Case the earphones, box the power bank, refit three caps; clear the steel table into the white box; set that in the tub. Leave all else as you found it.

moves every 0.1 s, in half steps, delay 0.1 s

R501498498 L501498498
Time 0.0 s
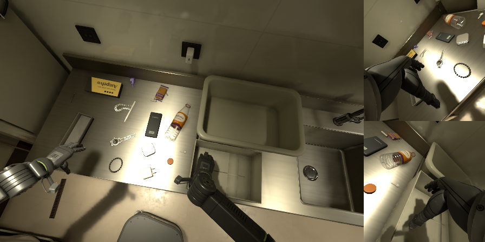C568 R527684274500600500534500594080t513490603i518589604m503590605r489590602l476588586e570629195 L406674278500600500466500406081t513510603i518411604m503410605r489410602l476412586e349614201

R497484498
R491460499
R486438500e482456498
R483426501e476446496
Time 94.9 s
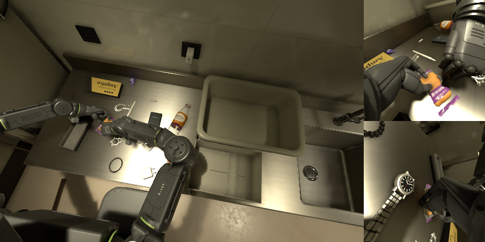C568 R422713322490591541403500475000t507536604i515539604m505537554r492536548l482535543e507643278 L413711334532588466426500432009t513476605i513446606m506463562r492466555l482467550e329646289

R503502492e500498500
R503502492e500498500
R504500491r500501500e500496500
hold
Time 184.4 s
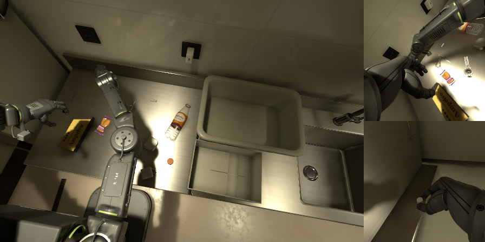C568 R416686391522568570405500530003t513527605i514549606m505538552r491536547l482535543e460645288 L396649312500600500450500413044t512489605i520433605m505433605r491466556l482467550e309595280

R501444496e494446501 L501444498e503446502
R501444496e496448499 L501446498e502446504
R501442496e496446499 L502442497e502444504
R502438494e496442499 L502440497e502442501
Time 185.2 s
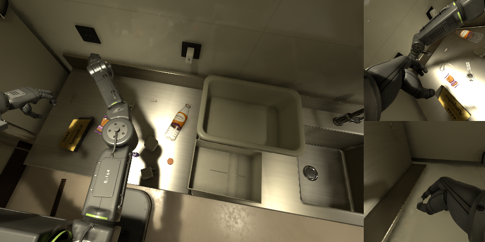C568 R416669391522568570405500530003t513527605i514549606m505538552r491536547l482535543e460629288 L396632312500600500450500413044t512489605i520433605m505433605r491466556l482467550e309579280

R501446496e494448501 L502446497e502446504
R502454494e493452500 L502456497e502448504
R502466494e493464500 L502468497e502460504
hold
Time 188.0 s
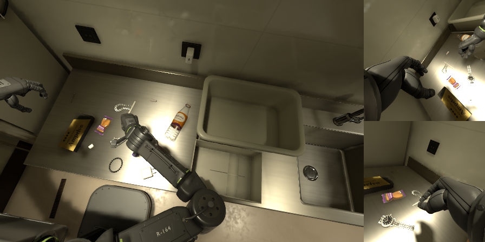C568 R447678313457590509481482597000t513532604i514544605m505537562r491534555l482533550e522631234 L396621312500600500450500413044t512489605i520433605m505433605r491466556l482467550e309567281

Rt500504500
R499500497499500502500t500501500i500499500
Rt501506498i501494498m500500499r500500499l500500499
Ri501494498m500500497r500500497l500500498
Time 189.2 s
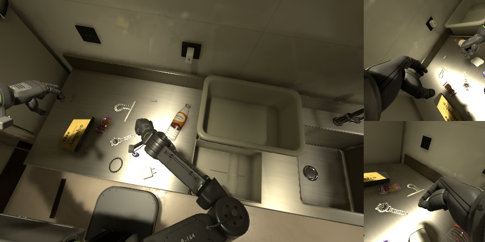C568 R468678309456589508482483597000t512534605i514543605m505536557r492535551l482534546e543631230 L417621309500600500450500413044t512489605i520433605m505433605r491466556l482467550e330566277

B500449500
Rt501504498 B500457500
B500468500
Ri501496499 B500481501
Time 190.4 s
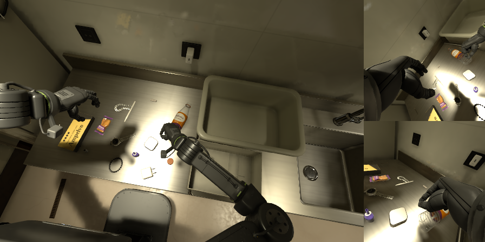C568 R488678306456589508482483597000t512534604i515542605m505536557r492535551l482534546e563631227 L437621305500600500451500413044t512489605i520433605m505433605r491466556l482467550e350567274

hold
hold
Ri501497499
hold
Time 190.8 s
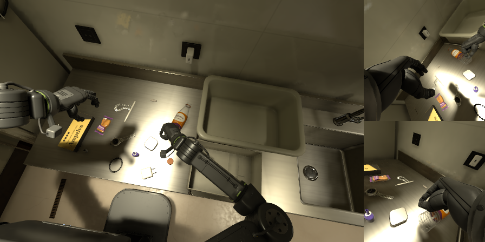C568 R488678306456589508482483597000t512534604i515542605m505536557r492535551l482534546e563631227 L436621305500600500451500413044t512489605i520433605m505433605r491466556l482467550e350567274

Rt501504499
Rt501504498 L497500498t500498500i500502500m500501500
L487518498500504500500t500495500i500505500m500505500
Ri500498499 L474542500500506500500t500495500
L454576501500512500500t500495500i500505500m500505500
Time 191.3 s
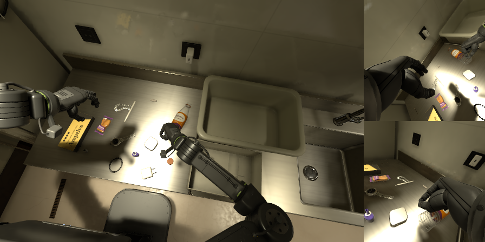C568 R488678306456589508482483597000t512533604i515542605m505536557r492535551l482534546e563631227 L436621305500600500450500413040t513487605i520435605m505434605r491466556l482467550e349567274

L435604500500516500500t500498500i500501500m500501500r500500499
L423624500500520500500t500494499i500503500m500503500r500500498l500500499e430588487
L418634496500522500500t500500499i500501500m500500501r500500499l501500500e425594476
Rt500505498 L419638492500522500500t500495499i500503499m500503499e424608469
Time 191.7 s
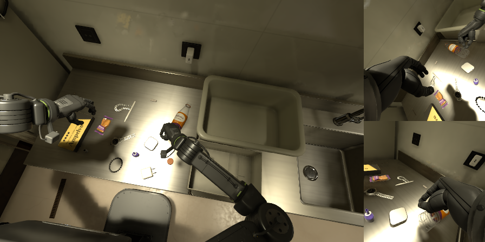C568 R488678306456589508482483597000t512532604i515541605m505536557r492535551l482534546e563631227 L428636306500600500444500417032t513483605i520439605m505438605r491466555l482467550e341578273

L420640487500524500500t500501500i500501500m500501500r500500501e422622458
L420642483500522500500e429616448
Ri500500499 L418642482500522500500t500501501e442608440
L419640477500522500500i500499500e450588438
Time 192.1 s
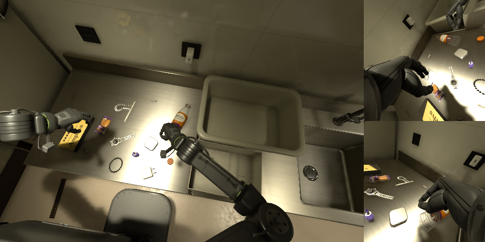C568 R488678306456589508482483597000t512532604i515541605m505536557r492535551l482534546e563631227 L415659305501600500433500426028t513481604i520441605m505440605r492466556l483467550e328596267

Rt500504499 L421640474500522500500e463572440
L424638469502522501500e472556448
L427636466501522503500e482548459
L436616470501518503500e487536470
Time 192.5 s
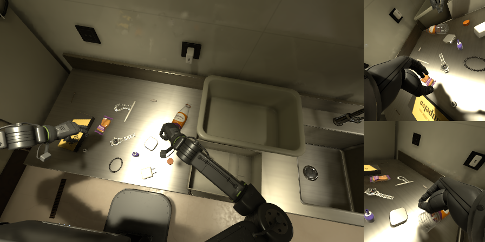C568 R487678306456589508482483597000t512532604i515540605m505536557r492535551l482534546e563631227 L401684301501600500424501436029t513481605i520440605m505440605r491466556l483467550e321611256

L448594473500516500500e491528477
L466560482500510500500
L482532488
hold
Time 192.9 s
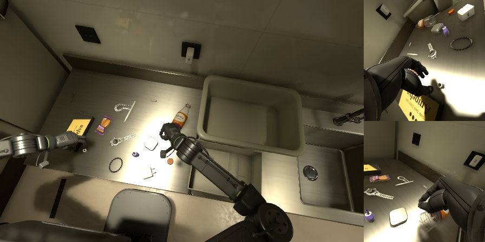C568 R487678306456589508482483597000t512532604i515540605m505536557r492535551l482534546e563631227 L393699297500600500418500442029t513481605i520440605m505440605r492466556l483467550e319614253

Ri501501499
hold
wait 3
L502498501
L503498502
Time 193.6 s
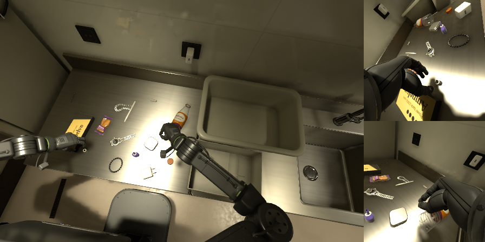C568 R487678306456589508482483597000t512532604i516540605m505536557r492535551l482534546e563631227 L392700297500600500418500442029t513481605i520440605m505440605r491466556l483467550e319615253

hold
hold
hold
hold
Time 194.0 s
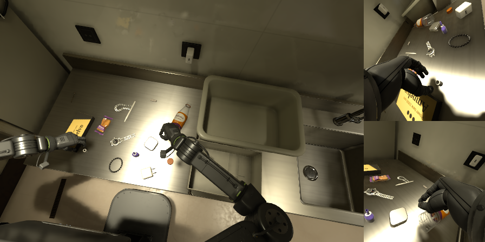C568 R487678306456589508482483597000t512532604i516540605m505536557r492535551l482534546e563631227 L393700297500600500418500442029t513481605i520440605m505440605r492466556l483467550e320615253

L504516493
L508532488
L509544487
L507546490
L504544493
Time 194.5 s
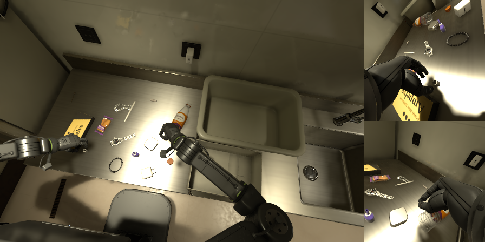C568 R488678306456589508482483597000t512532604i516541605m505536557r492535551l482534546e563631227 L393704296500600500418500442029t513481605i520440605m505440605r492466556l483467550e321617255

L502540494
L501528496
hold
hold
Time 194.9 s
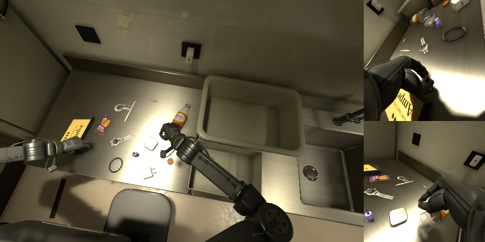C568 R487678306456589508482483597000t512532604i516541605m505536557r492535551l482534546e563631227 L394711296500600500418500442029t513481605i520440605m505440605r491466556l483467550e322620257

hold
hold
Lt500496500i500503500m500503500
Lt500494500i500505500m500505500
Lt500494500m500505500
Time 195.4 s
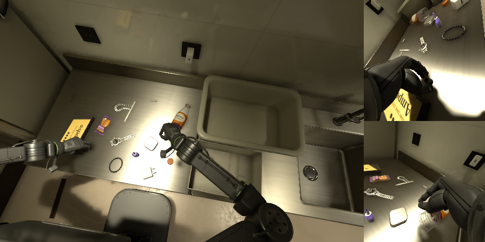C568 R488678306456589508482483597000t512532604i516541605m505536557r492535551l482534546e563631227 L394711296500600500418500442023t513478605i520442605m505442605r492466556l483467550e322621257

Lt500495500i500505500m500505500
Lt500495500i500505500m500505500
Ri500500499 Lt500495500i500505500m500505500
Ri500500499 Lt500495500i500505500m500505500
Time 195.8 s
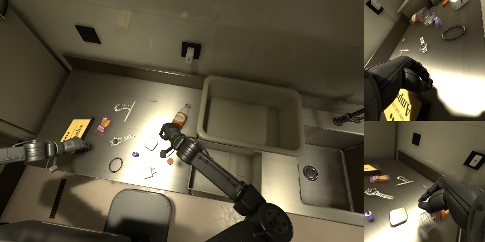C568 R488678306456589508482483597000t512532604i516541605m505536557r492535551l482534546e563631227 L394711296500600500418500442011t513472605i520448605m505449605r491466556l483467550e322621257

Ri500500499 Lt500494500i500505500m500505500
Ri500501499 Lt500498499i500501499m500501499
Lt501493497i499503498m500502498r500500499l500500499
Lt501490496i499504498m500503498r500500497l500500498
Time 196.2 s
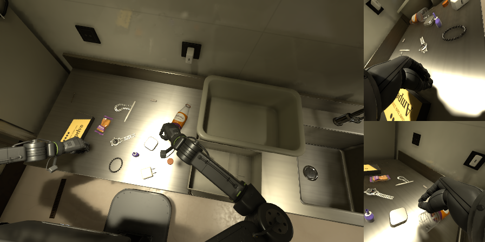C568 R488678306456589508482483597000t512532604i516541605m505536557r492535551l482534546e563631227 L394711296500600500418500442009t513472605i520450606m505450606r492466556l483467550e322621257

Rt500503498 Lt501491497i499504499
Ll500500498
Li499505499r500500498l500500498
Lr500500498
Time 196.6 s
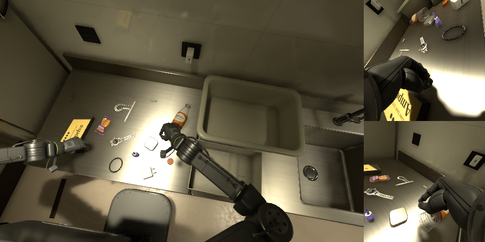C568 R487678306456589508482483597000t512532603i516540605m505536557r492535551l482534546e563631227 L394711296500600500418500442008t513470604i520449605m505450605r492466553l482467548e322621257

hold
Lr500500498l501499498
Rt500502500
Rt500499500i500508502m500500503
Rt500485503i500523504m499500517r500500501 Lr500499498l500500499
Rt499470503i502541502m499521541r500500502l500500501
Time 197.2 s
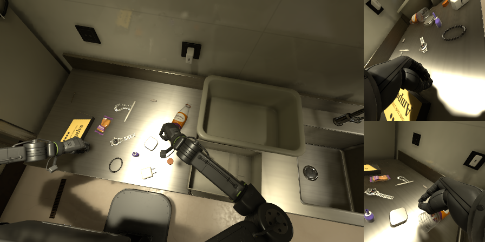C568 R488678306456589508482483597000t512531604i516543605m505536559r492535551l482534546e563631227 L394711296500600500418500442008t513470604i520449606m505450605r492466550l483466545e322621257

Rt501462500i504540499m500541543r500499504l500499502
Rt501472497i504531495m501551529l500499503
Rt501482496i503516496
Rm501518501r500500501
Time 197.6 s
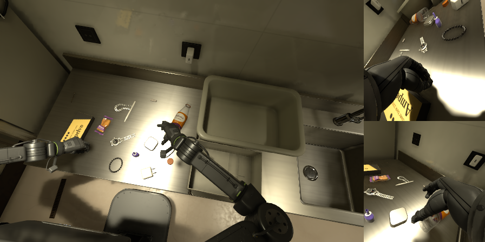C568 R488678306456589508482483597076t512494605i520587605m505578606r492534555l482533548e563631227 L394711296500600500418500442008t513470604i520449606m505450605r492465549l482466544e322621257

Rt500496499m500507499l500500501
R497500501498500503500t500503501i500497501m500498499 L501494498
R484500513488506518500t500510502i500491502m500490500 L501470498497496498500
R468502529476510537500t500512501i500488501m500488500 L502444501492492494500
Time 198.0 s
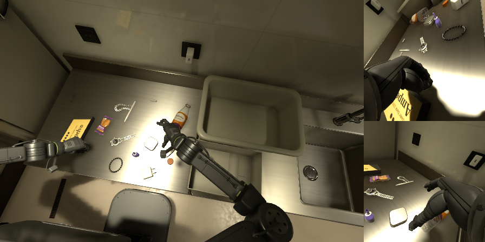C568 R487678306455589507482483597080t512490603i520589604m505587605r492534555l482533550e563631228 L394711296500600500418500442008t513470604i520449606m505450605r492465549l482466544e322620257

R452504543465514553500t500511500i500488500m500488500 L507426507478478483500
R444506552459518562500t500511500i500489500m500488500 L517422514461466472500
R439508556456520567500t500512500i500488500m500488500 L531426523449456464500
R436508556454522570500t500513500i500488500m500488500 L542434530443450460500
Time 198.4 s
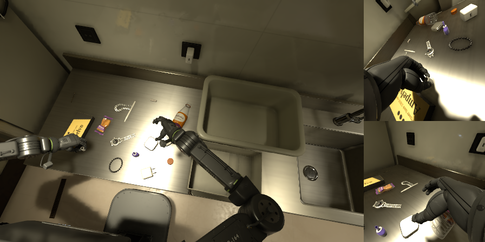C568 R480679312435576497491497600059t512503604i520575605m505573605r492534555l482533550e560634234 L395701296508599490424499435008t513470604i520449606m505450605r492465549l482466544e321616255

R436508556452522572500t501511500i500489500m500495500 L553444535441448459500
R436508556452522569500t501503500i500495500m500495500 L558454539439446457500
R440508551457520565500t500503500i500496500m500497500 L564464540439446457500
R445508543462518557500t499500500i500499500m500499500 L566470539441446456500
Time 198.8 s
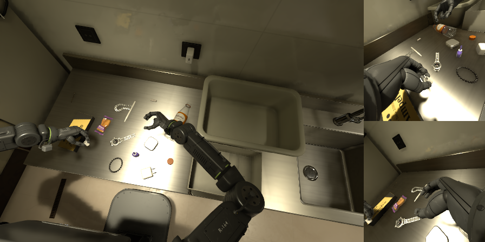C568 R469679321411544489499522598034t513515604i520562605m505563605r492534555l482533550e551642242 L403692301535587466444490418008t513470604i520449606m505450605r492465549l482466544e323614259

R462506528473512540500t500504499i499496499m500498499 L567476540442446457500
Rt500501500i500499500m500499500 L570480539442446457500
Rt500502500i500498500m500498500 L571484538441446459500
Rt501506499i500497499m500497499r500500498l501500499 L574486537441448459500
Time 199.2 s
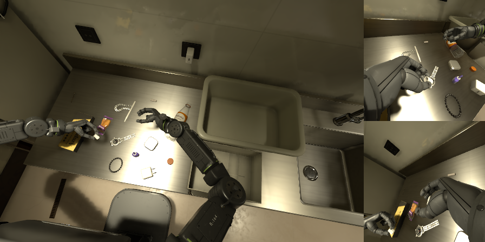C568 R462680327402519490498538593029t513518604i520559605m505560605r492534555l482533550e543650245 L415687308565562456466472410008t513470604i520449606m505450605r492465549l482466544e327617265

Rt500501500i500501500m500501500r500500501l501500500 L574488537441448459500
Rm500501500r500500501 L574492537441446459500
Rr500500501l500500501 L572494536441446459500e534560518
L573496534441446459500e537568513
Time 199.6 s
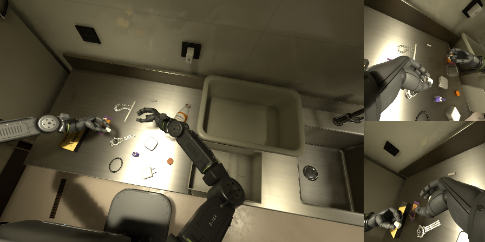C568 R462679327402518491498539592028t513519604i520559605m505560605r492534556l482533550e543651245 L429684315590526465484446418008t513470604i520449606m505450605r492465549l482466544e334626271

L574496533441446459500t501493498r500499499l500499499e542568513
L574498533441446459500
L571500530444450461500
L564500526451456465500
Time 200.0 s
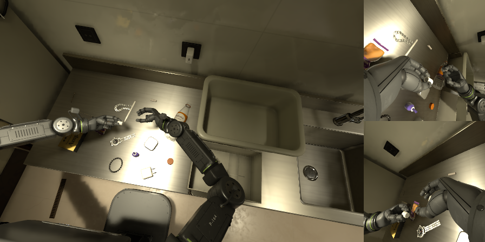C568 R462679327402518491498539592029t513519604i520560605m505560605r492534556l482533550e543651245 L441682322599496490491424436008t513470604i520449606m505450605r492464548l482465544e340636274

L545500515468470476500
hold
L509498501493492496500
hold
